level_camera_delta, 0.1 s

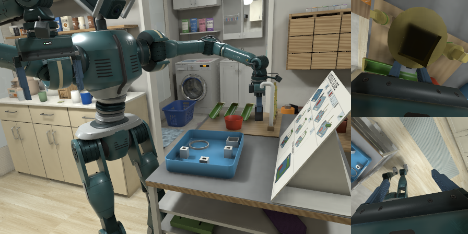R -297 105 609, 0 100 0, -77 0 -64, 110. L 362 359 1155, 1 100 0, -26 0 -97, 36. Base. Camera 423, -2 31 95, 100 8 0

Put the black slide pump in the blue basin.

R500500500 L500491500500500500464
